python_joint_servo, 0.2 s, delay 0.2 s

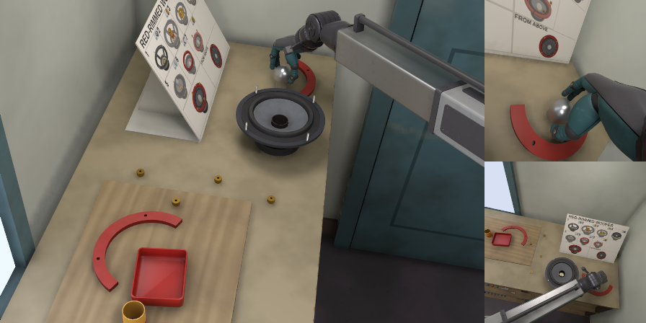R joints 39 80 300 3 -44 -5, 742 -542 53, 0 0 -100, 81 -59 0, 61, tips 15 10 122, 24 85 123, 7 85 123, -8 30 74, -18 31 68. Torso joints 703. Base. Camera 383 818 1059, 23 -68 -70, -92 -37 7
arm.servo_j([0.687, 1.403, 0.300, 0.049, -0.762, -0.082])
arm.gripper.move(0.061)
arm.move_thumb(0.015, 0.010, 0.122)
arm.move_index(0.024, 0.085, 0.123)
arm.move_middle(0.007, 0.085, 0.123)
arm.move_ring(-0.008, 0.030, 0.074)
arm.move_little(-0.018, 0.031, 0.068)
torso.move(0.703)
base.move(0.000, 0.000, 0.000)

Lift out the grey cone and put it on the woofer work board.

arm.servo_j([0.688, 1.410, 0.299, 0.049, -0.769, -0.082])
arm.move_middle(0.007, 0.084, 0.123)
arm.move_ring(-0.009, 0.031, 0.077)
arm.move_little(-0.018, 0.033, 0.070)
